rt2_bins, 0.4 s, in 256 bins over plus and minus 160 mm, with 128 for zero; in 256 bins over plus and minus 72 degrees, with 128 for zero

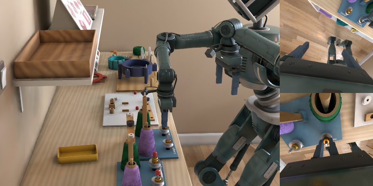R 457 55 67, 1 -1 -100, -21 -98 1, 19. L 307 286 301, 0 0 -100, 0 -100 0, 110. Base. Camera 993 1568 830, -25 -90 -36, -96 27 0

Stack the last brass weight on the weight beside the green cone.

0 128 128 127 128 128 128 181 128 128 128 128 128 128 0 128 128 128
